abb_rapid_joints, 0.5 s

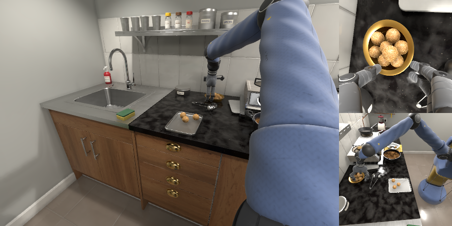R joints -27 133 -16 69 -41 38 -29, 693 -1000 49, 17 -22 -96, -62 73 -28, 72, tips 0 -48 177, 15 46 178, -15 47 178. Torso joints 415. Base. Head -43 26. Camera 122 -71 422, 66 -61 -44, -68 -73 0
MoveAbsJ [-27.5,132.8,-16.4,69.1,-41.2,37.5,-29.5], vmax, fine, tool0;
g_MoveTo 72.2;
Set_thumb [0.0,-47.9,176.5];
Set_index [15.2,46.5,178.4];
Set_middle [-15.2,46.9,178.3];
Set_torso [414.9];
Set_base [0.0,0.0,0.0];
Set_head [-43.0,25.7];

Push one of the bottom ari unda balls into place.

MoveAbsJ [-27.6,132.4,-16.3,69.4,-40.9,37.0,-29.3], vmax, fine, tool0;
g_MoveTo 72.9;
Set_thumb [0.0,-47.9,176.6];
Set_index [15.2,46.8,178.5];
Set_middle [-15.2,47.2,178.3];
Set_base [0.1,0.0,0.0];
Set_head [-42.9,25.9];
